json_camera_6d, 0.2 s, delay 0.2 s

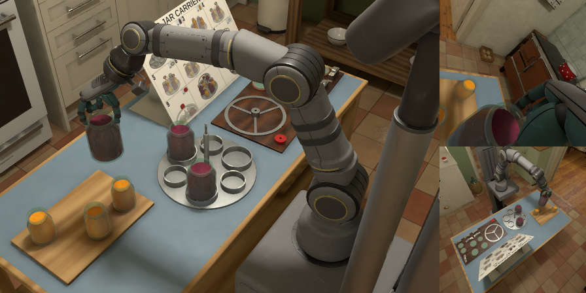R -255 -58 1110, 0 73 69, -100 6 -7, 35, tips 13 7 105, 13 72 106, 5 37 53. Base. Camera 1816, 0 -73 -69
{"arm": {"position": [-0.255, -0.058, 1.110], "rotation": [0.091, 0.683, -0.724, -0.996, 0.063, -0.066], "gripper": 0.035, "thumb": [0.013, 0.007, 0.105], "index": [0.013, 0.072, 0.106], "middle": [0.005, 0.037, 0.053]}, "base": [0.000, 0.000, 0.000]}

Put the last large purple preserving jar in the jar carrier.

{"arm": {"position": [-0.155, -0.110, 1.164], "rotation": [0.084, 0.684, -0.725, -0.996, 0.056, -0.063], "gripper": 0.020, "thumb": [0.014, 0.029, 0.102], "index": [0.015, 0.050, 0.102], "middle": [0.005, 0.037, 0.053]}, "base": [0.000, 0.000, 0.000]}
